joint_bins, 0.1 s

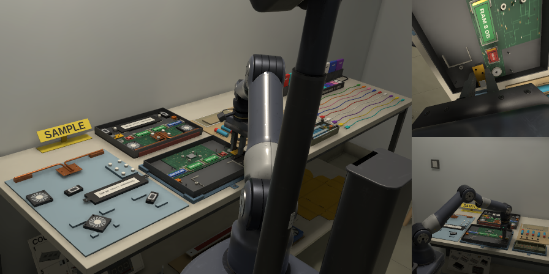R joints 45 60 52 0 67 45, 488 -423 50, 0 0 -100, 100 0 0, 23. Torso joints 492. Base. Camera -409 768 809, 59 -67 -44, -71 -70 10

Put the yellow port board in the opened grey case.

128 128 128 128 128 128 35 128 128 128 128
